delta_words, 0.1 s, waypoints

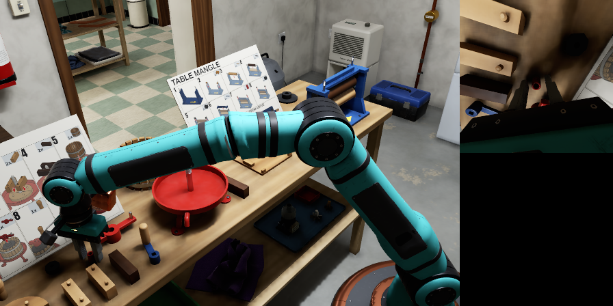R -373 746 699, 0 100 0, -96 0 27, 34. Base. Camera 765, -2 55 84, 100 4 0

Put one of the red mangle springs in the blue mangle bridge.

R up 1 tipaway 0 close 34 B500500500
